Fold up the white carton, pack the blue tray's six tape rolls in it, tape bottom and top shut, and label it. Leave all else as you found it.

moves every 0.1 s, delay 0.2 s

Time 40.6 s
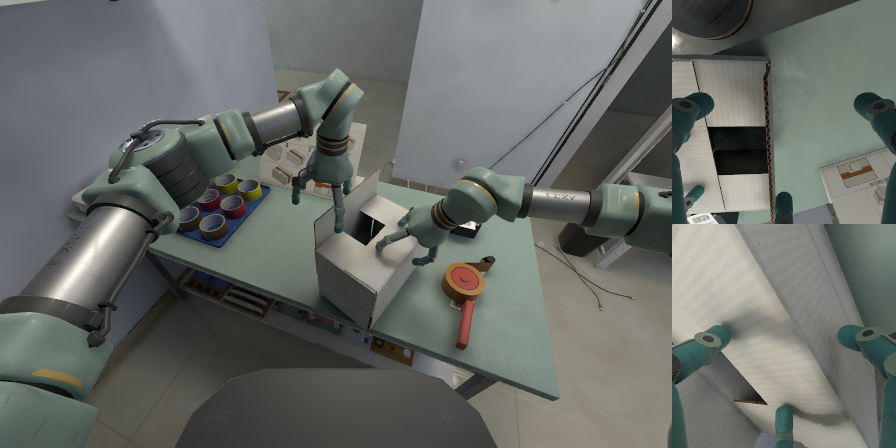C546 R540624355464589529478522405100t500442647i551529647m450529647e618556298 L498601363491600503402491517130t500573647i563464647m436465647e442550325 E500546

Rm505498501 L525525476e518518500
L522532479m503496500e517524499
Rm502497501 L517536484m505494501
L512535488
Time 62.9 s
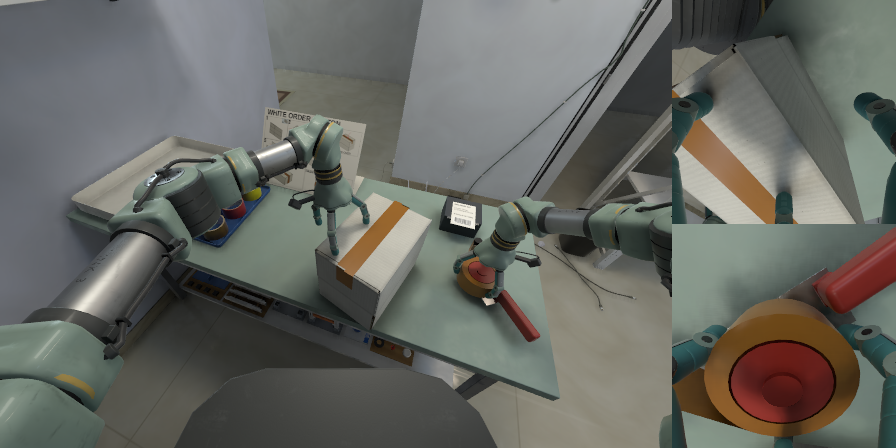C546 R603664356499600499420499440099t500441646i550527647m451528647e614563300 L503622365516598488424520562130t500573647i563463647m437464647e441564324 E500546

Rt500497500i503501500m498501500
Rt500496500i503502500m497502500
Rt500491500i508506500m490506500 Li496511502
Rt500493501i506505500m492505500
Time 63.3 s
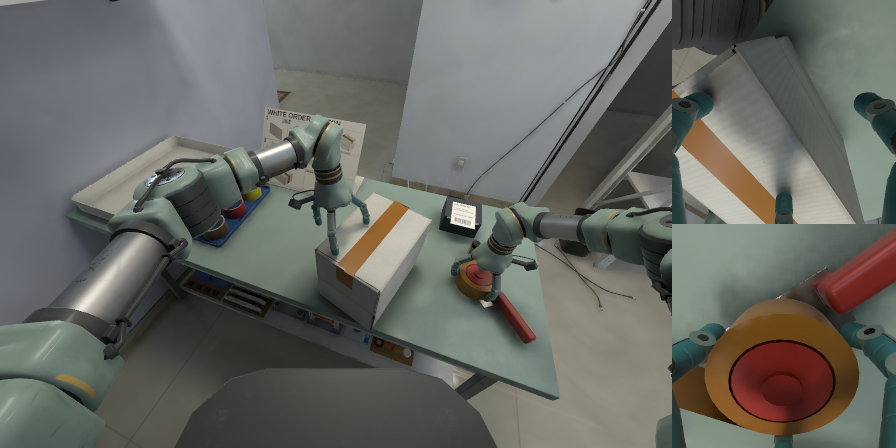C546 R603666356499600500420500440106t500437646i553529647m448529647e614563301 L503622365516598488424520562130t500573647i563463647m437464647e441564324 E500546

Rt500497500
hold
Rt500501500
Lm505501501
Li496510502
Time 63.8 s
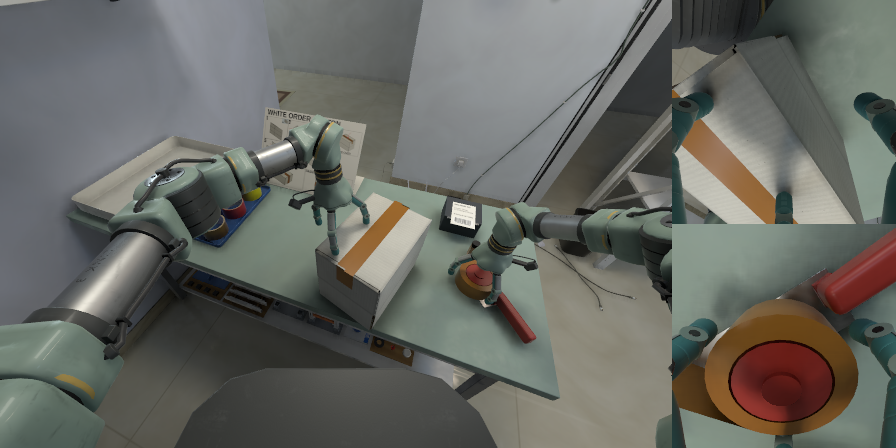C546 R603666356499600500420500440122t500431646i559534647m440534647e614563301 L503622365516598488424520562130t500573647i563464647m437464647e441564324 E500546

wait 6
R500499500
hold
hold
hold
R498476499 L495495496506504500500t500495499i494507501m507503500
R496453500501499500500t500504500i497499499m502499499 L491482493511508497500t500488500i489507500m511506500
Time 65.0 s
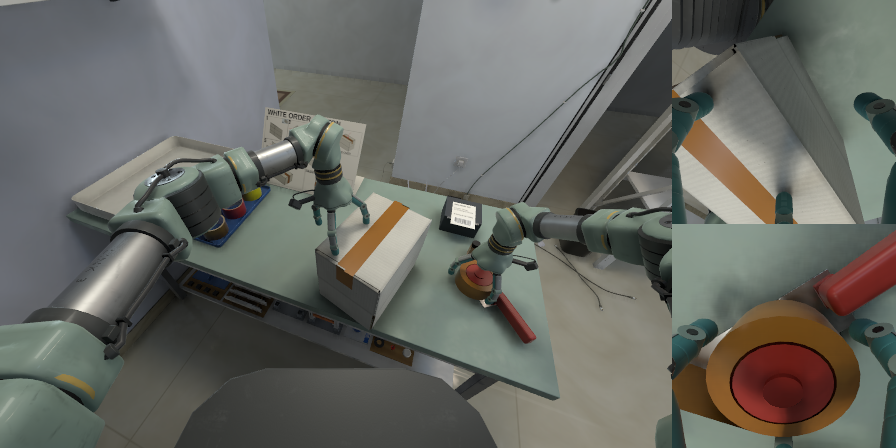C546 R603666356499600500420500440122t500431647i559534647m440534647e614564301 L503622365516598488424520562130t500573647i563464647m437464647e441564324 E500546

R488436504507494504500t500512500i491495499m509495499 L485474490518513492500m510506500
R478433506513487508500i490495500m509495500 L480470487523517488500t500492500i490505500m510506500
R469436508519481513500t500509500i489494500m510494500 L477473484525520485500t500496500i489505500m510506500
R464439509523477515500i489494500m511494500 L476477484525521485500t500496500i489505500m510506500
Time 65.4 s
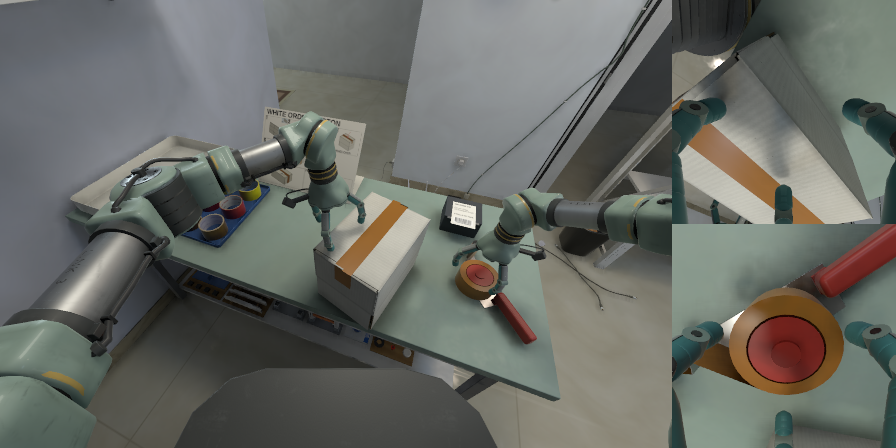C546 R601653356497600504422500438109t500438647i554531646m445531646e617556297 L500617363519598497430516570107t500562647i553470647m447469647e434563323 E500546

R462442509524476516500t500504500i490494500m510494500 L477480485525521484500t500494500i490506500m510506500
R460445509525475516500t500505500i490494500m510494500e519495475 L477483487525521484500t500492500i490506500m510506500
R459447508525476516500t500507500i490494500m510494500e516497477 L477485487525521484500t500491500i490506500m510506500
R458449505525476516500t500508500i490494500m511494500 L476486487525521484500t500492500i490506500m510506500
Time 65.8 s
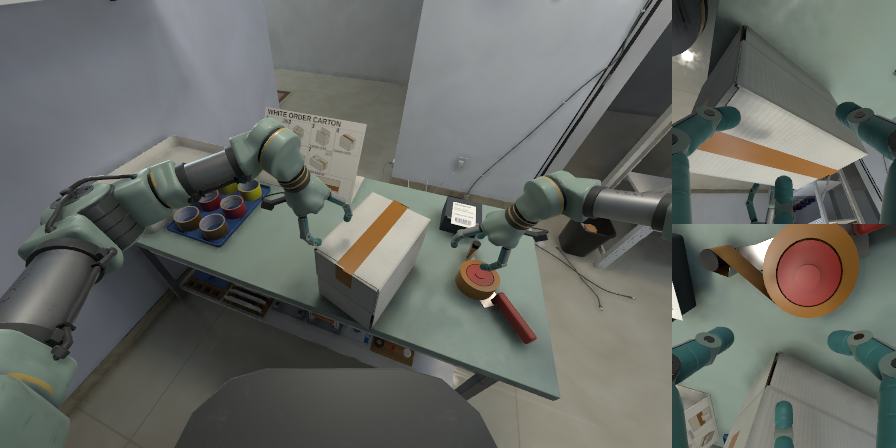C546 R590634361478594525439507421086t500445647i542524646m457524647e627549288 L494610360537591518450504587085t500556647i542476647m459476647e413567318 E500546

R458452502525476517500t500511500i490494500m511494500 L475488486525521484500t500489500i489506500m510506500
R459455498525475517500t500512500i495497500m509495500 L475490486525521484500t500488500i495503500m505503500
R460457496525475517500t500512500i496498500m505497500 L476492487525521484500t500488500i495503500m505503500
R460460494525475516500t500512500i497498500m503498500 L477494488525521484500t500491500i499500500m501501500
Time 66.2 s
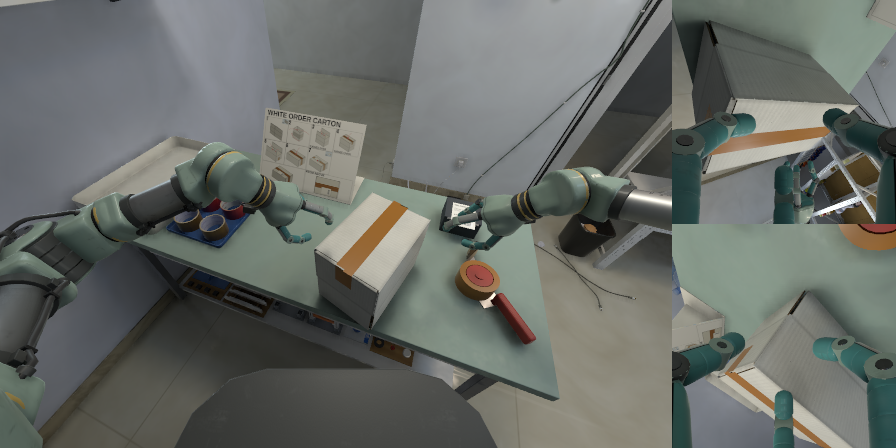C546 R574616363451577540462523410057t500458647i529517647m471517647e633550278 L486606356561573530474482595056t500541647i529483647m471483647e391577303 E500546

R461463492525476516500t500508498i488493496m512493496 L477496489525521484500t500492498i487508496m513508496
R461467490525476516500t500503500i498499500m501499500 L476497489525521484500t500497500i498501500m501501500
R463471488525476516500t500508498i491495497m510495497 L476499490525521484500t500491498i491506497m510505497
R465475485524476516500t500500501i504502502m495503502 L476500490525520484500t500499501i505497502m495497502
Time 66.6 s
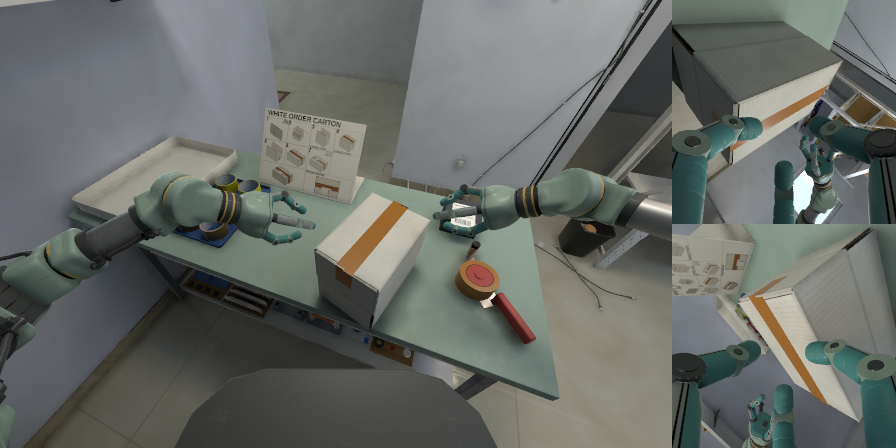C546 R561604362427555542481543411038t500470646i522513645m479512645e635557275 L480604353579553531491460591038t500531646i521488645m479488645e380584289 E500546

R467480482524476517500 L477502491525520484500
R469484479525475517500t500497501 L478503491526520484500
R471488477525475517500 L478504490526521484500
R472492476526475517500 L479505490526522483500
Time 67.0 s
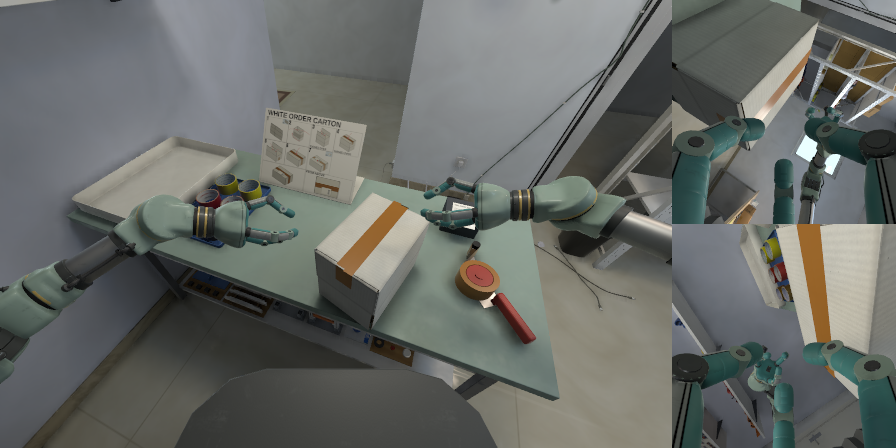C546 R550596357410531531495563422042t500470647i525514646m475514647e633567275 L473604350592531523501438578043t500530647i525485647m475485647e378592279 E500546

R473497474525476517500 L478507490526522483500
R475501474524476516500 L479508490526521483500
R482502479518482512500 L484505492520515487500
L491502495
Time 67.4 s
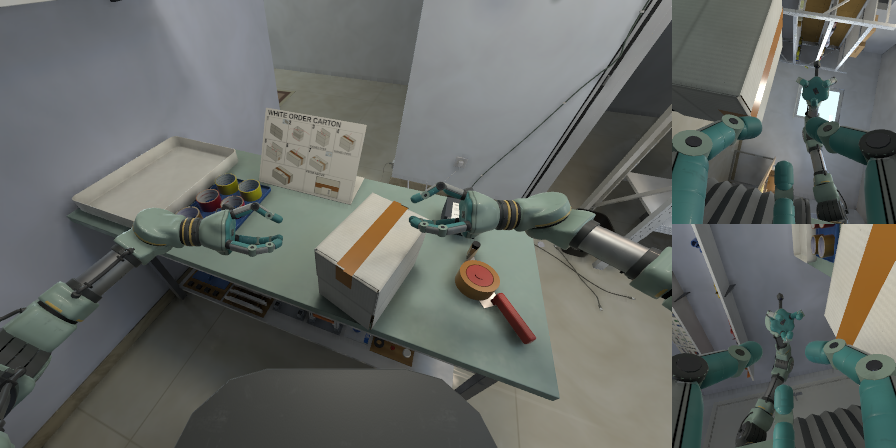C546 R542594349401510513500579439044t500470647i526515647m474515647e630576278 L467606347599512507505420560044t500530647i526485647m474485647e381599277 E500546

R497499494505496503500
hold
hold
hold
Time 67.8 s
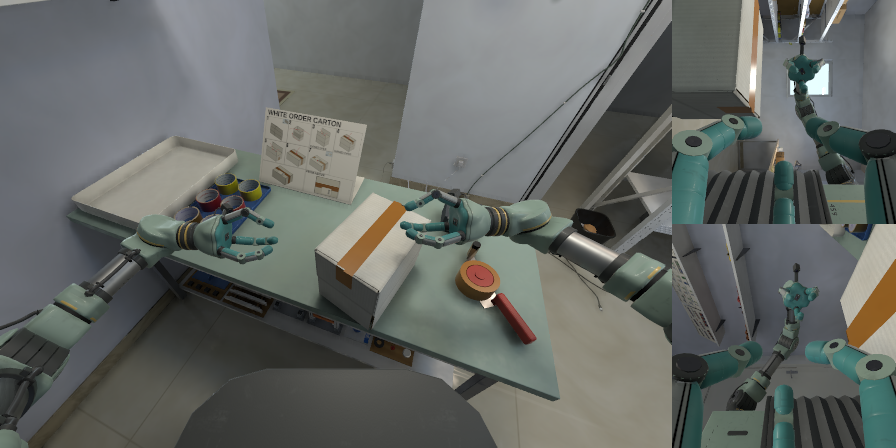C546 R539595345400501501500587450044t500470647i526515647m474515647e626583280 L464607345600502498502412548044t500530647i526485647m474485647e385602278 E500546

R499499499
hold
L501499499
hold
hold
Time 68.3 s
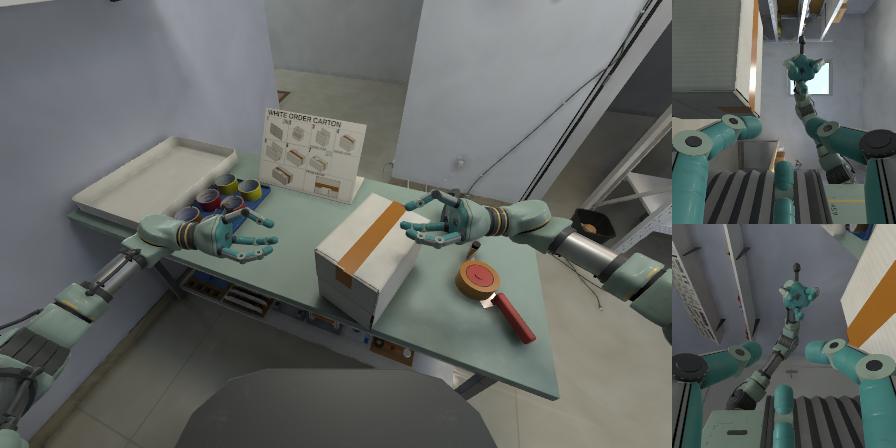C546 R539595345400501501500587450044t500470647i526515647m474515647e625583280 L464607345600502498503412548044t500530647i526485647m474485647e385602278 E500546

B501501498
B503507490
B506515477
B510523464
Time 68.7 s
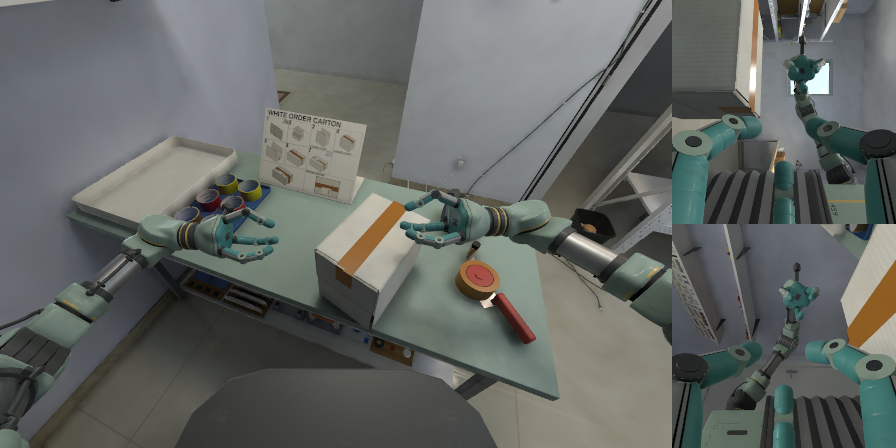C546 R538595345400501501500587450044t500470647i526515647m474515647e625583280 L464607345600502498503412548044t500530647i526485647m474485647e385602279 E500546

R495498500500500500500 B514530452
B517537442
R498499500 B520543433
B522547426
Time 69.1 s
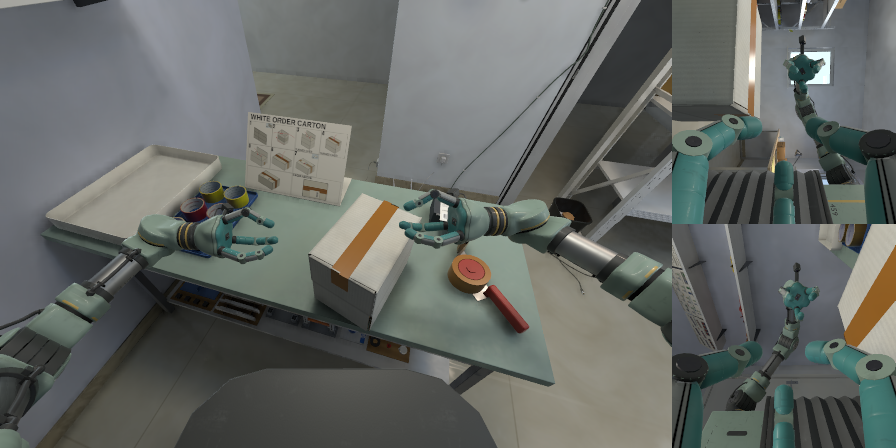C546 R538595346400501501500587450044t500470647i526515647m474515647e624583281 L463607346600502498503412548044t500530647i526485647m474485647e384602279 E500546

B523549422
B524550420
B524550420
B524549422
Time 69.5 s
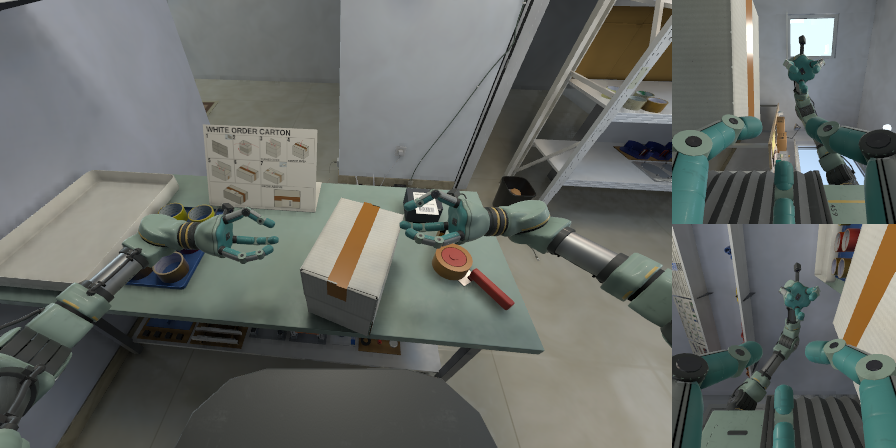C546 R539595346400500501500587450044t500470647i526515647m474515647e625583281 L464607346600502498503412548044t500530647i526485647m474485647e385602279 E500546

B522546427
B520541434
B517536443
B513529454
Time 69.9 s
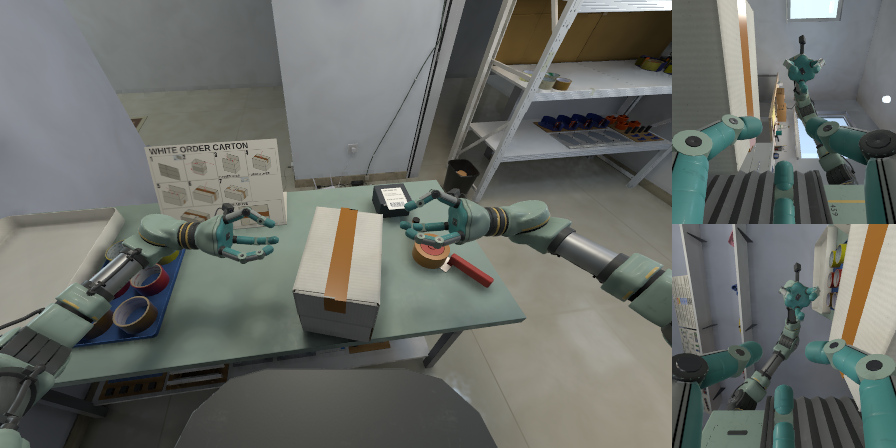C546 R539595345400501501500586450044t500470647i526515647m474515647e625583278 L464607346600502498503412548044t500530647i526485647m474485647e385602282 E500546

B509522466
B506513478
B503506491
hold
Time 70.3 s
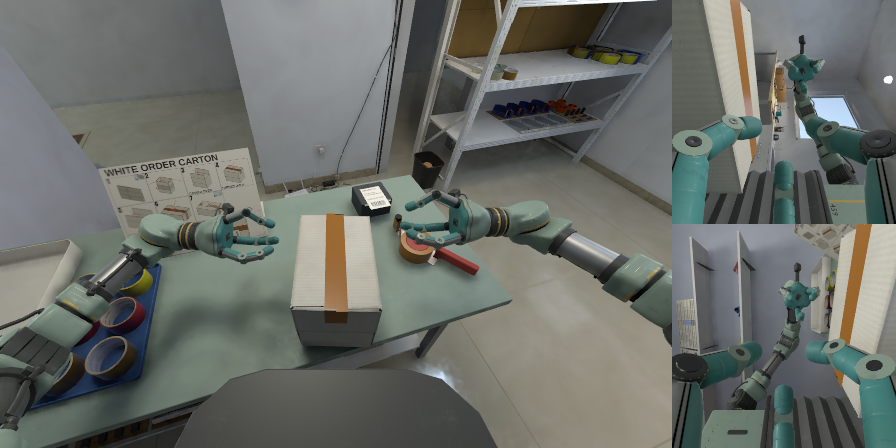C546 R539595345400501501500586450044t500470647i526515647m474515647e627583279 L464607345600502498503412548044t500530647i526485647m474485647e386602279 E500546

L502498499
hold
hold
hold
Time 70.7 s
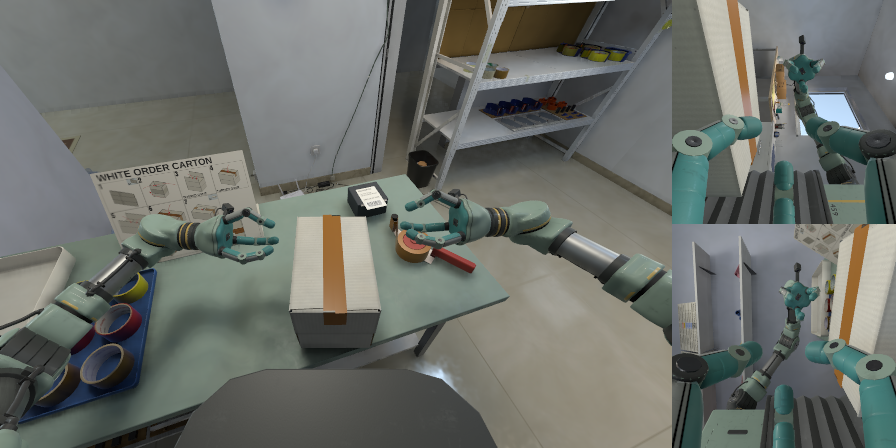C546 R539595345400500501500587450044t500470647i526515647m474515647e625583280 L464607345600502498503412548044t500530647i526485647m474485647e385602278 E500546

hold
hold
hold
hold
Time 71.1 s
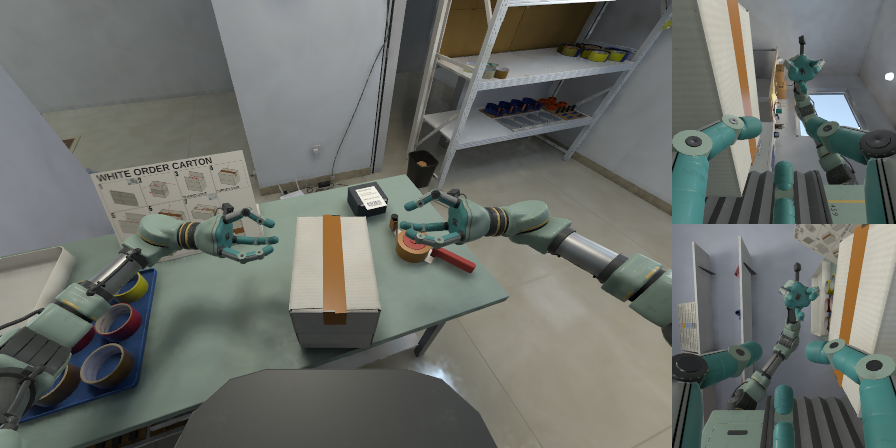C546 R538595345400500501500587450044t500470647i526515647m474515647e625583280 L464607345600502498503412548044t500530647i526485647m474485647e385602279 E500546

R500502499e498505503 L500502499e502504503
R500509499e498511503 L500509499e502510503
R499517499e498519503 L500517499e502518503
R499525499e498526502 L500525499e502525502
R500531499e497531502 L500531499e503530502
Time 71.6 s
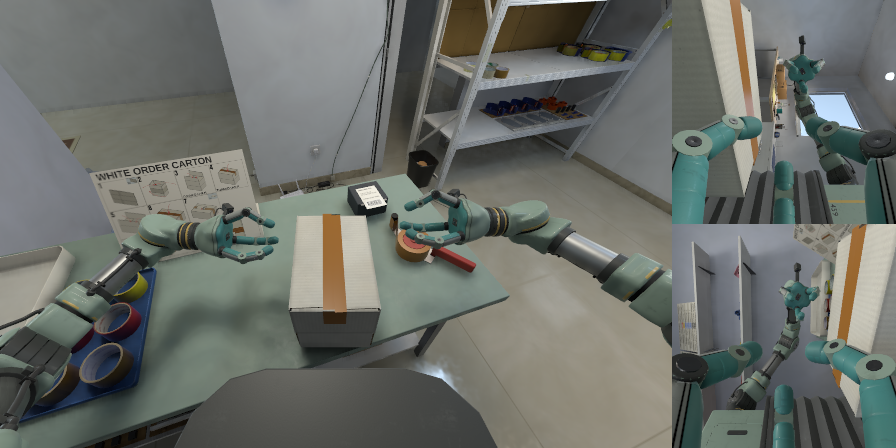C546 R538595345400500501500587450044t500470647i526515647m474515647e625582280 L464607346600502498503412548044t500530647i526485647m474485647e385601279 E500546

R500532499e497532502 L500532499e503531502
R500531498e497532502 L500531498e503531502
R500527498e498529502 L500527498e502529502
R500526498e498529502 L499526498e502528502
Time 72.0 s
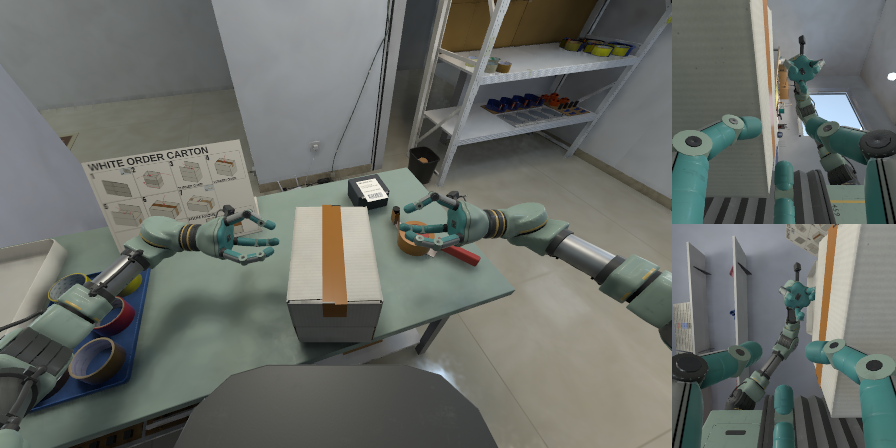C546 R538597345400500501500586450044t500470647i526515647m474515647e625584280 L464609346600502498503412548044t500530647i526485647m474485647e385603279 E500546

R500525499e498528502 L500526499e502527503
R500525499e498527503 L500525499e501527503
R500526499e498528503 L500526499e502528503
R500526499e498528503 L500526499e501528502
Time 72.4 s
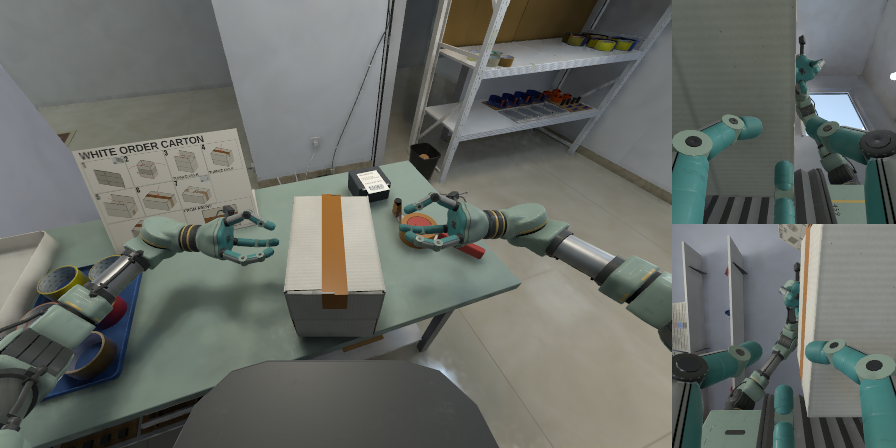C546 R538597345400500501500587450044t500470647i526515647m474515647e625584280 L464609346600502498503412548044t500530647i526485647m474485647e385603279 E500546

R500526499e498529502 L499526499e501528502
R500526499e498529502 L500526499e501528502
R499526499e498529502 L500526499e501528502
R499525499e498528502 L500525499e501528502
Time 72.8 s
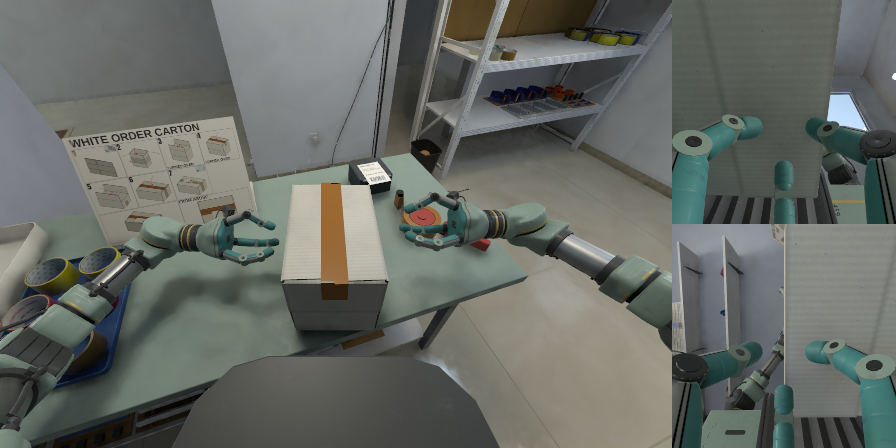C546 R539596345400500501500587450044t500470647i526515647m474515647e625582280 L464609346600502498503412548044t500530647i526485647m474485647e385602279 E500546

R499522499e499526502 L500522499e500527502
R500516499e500521502 L500516499e500521502
Le500513502
hold
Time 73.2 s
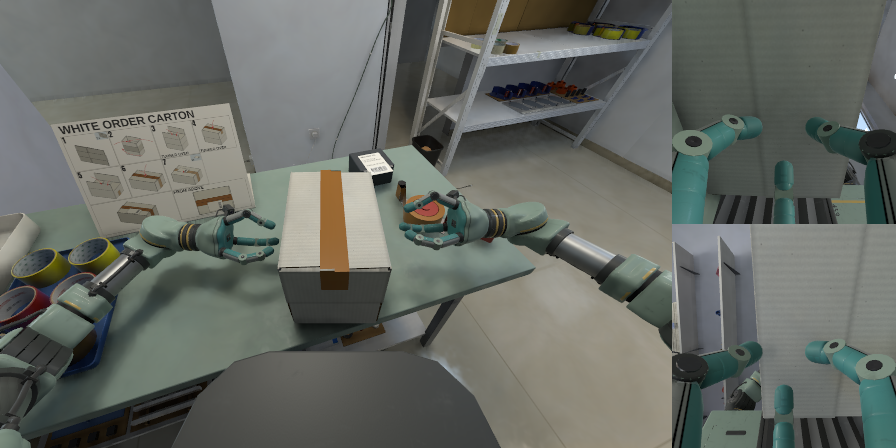C546 R538595345400500501500587450044t500470647i526515647m474515647e625583281 L464607346600502498503412548044t500530647i526485647m474485647e385602279 E500546

hold
hold
hold
R496518498500498500500
R494532497500497500500
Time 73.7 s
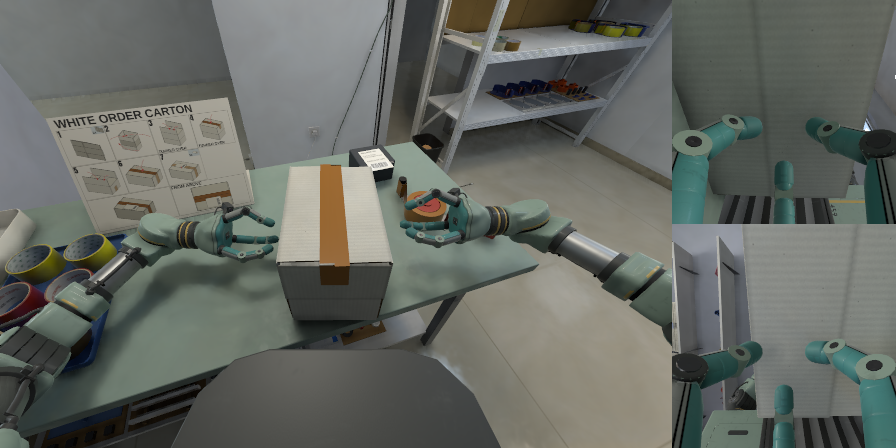C546 R539594346400500501500587450044t500470647i526515647m474515647e625583281 L464606346600502498503412548044t500530647i526485647m474485647e385602279 E500546

R494533496
hold
R499507498
hold
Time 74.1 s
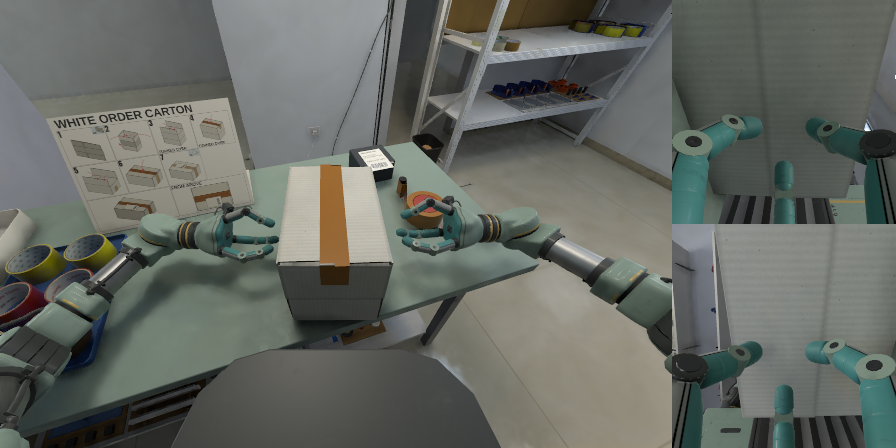C546 R537603345400500499501586450044t500470647i526515647m474515647e622587282 L464607346600502498503412548044t500530647i526485647m474485647e385602279 E500546

hold
hold
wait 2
R500499499
hold
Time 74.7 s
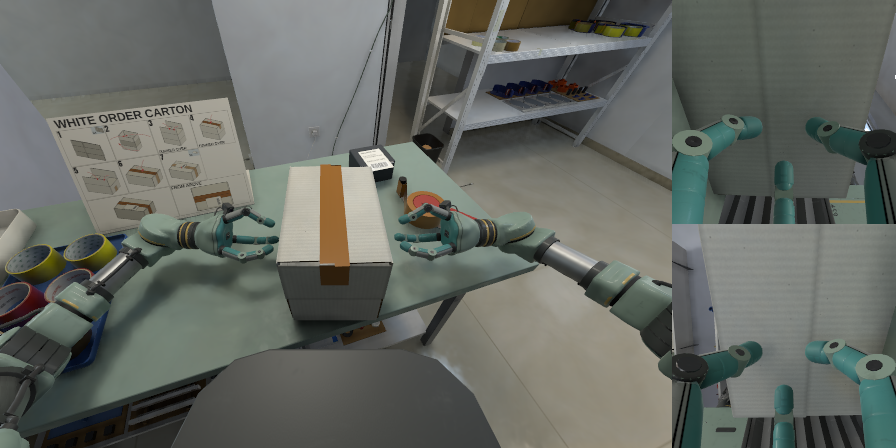C546 R537604345400500499501587450044t500470647i526515647m474515647e622587282 L464607346600502498503412548044t500530647i526485647m474485647e385602279 E500546

hold
R489500502500499501500 L506496498499498499500
R478501505 L512493497499496498500
R471501506500498501500 L517492497498496498500
R471501504 L518493497499496498500
R475500502 L518495498499498499500
R479497500 L517494498
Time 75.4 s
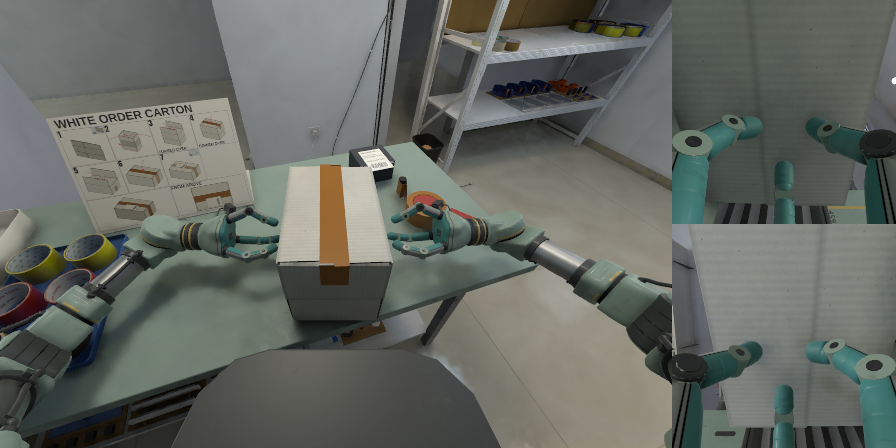C546 R531604346400499497501586450044t500470647i526515647m474515647e618590286 L468605345600501502500413550044t500530647i526485647m474485647e385604278 E500546

R487483499498500500500 L513481499498500500500
R493468498495500499500 L507467499494500500500
R495460498486500500500 L506460498486500499500
R495462497478500499500 L505463498478500499500
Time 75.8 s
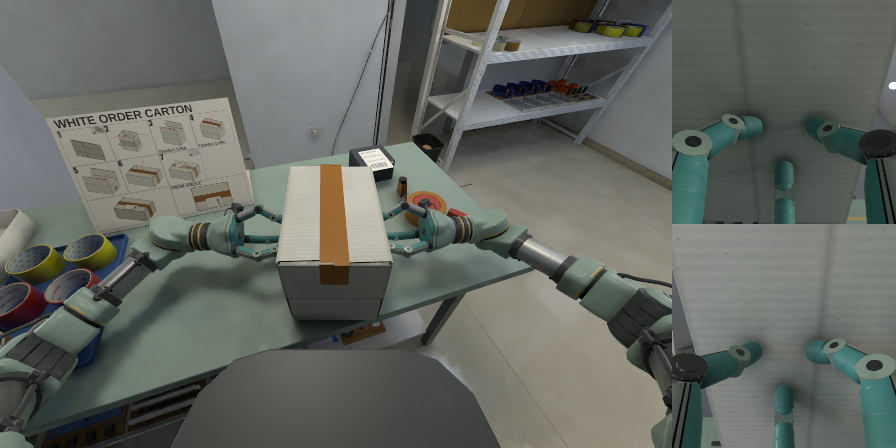C546 R526604347400500497501586449043t500470646i526515646m474515646e616590287 L472603345600500503499414550044t500530647i526485647m474485647e386604278 E500546

R494469497472500500500e505478507 L505469498472500498500i499500500
R494473497469500499500i500501500e504479507 L505474498469500498500
R494477497468500499500e503481507 L504478498468501498500
R494480497468500499500e502484506 L504481498468501499500
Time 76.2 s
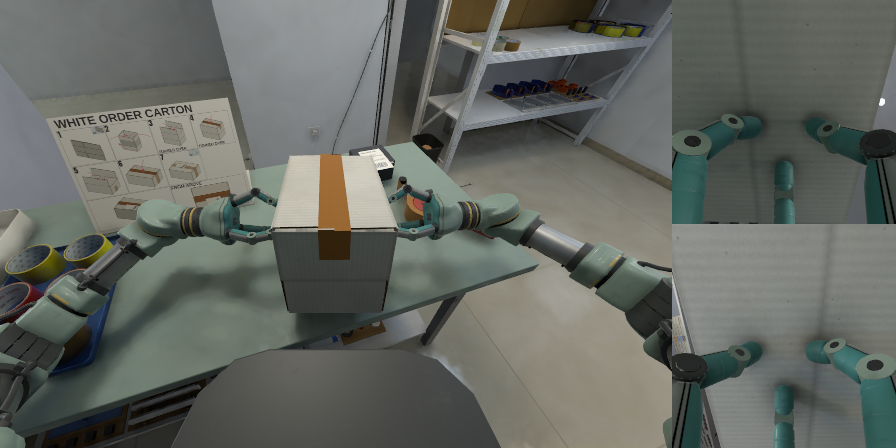C546 R526592347400500497502572431043t500470646i526515646m474515646e620582288 L472591345600500503498428569044t500530647i526485646m474485646e382598280 E500546

R494485497468500499500i500501501 L504485498468501499500
R494488497468500500500t500499501 L504488498468501499500
R494492497468500500500 L504492498468501499500t500501500
R493494497468500500500m499500501 L504494498468501499500
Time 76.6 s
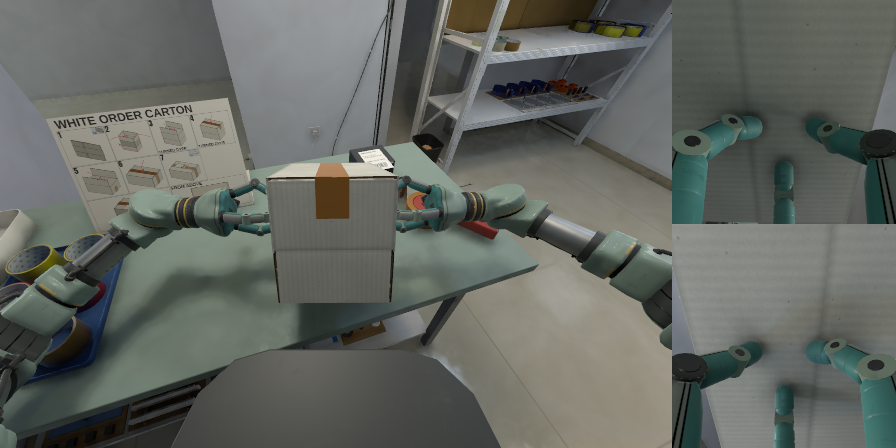C546 R525587347400500497502547412044t500470646i526515646m474515646e621578289 L471586345600500503498452588044t500530647i526485646m474485646e381594281 E500546

R493496497468500499500 L503497499468501499500
R493498496468500499500 L503499499468500499500
R493499496468500499500 L504501499468500499500
R494500496468500500500 L504501498468501499500
